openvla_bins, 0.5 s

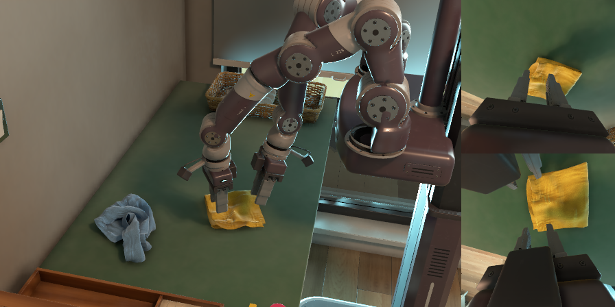R 73 109 1487, -28 86 42, -19 -48 85, 35. L -30 124 1463, 3 80 60, -34 -55 76, 35. Base. Camera 1744, 2 -85 -53

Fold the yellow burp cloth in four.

123 99 136 126 133 122 102 111 108 95 118 81 104 108 128 128 128
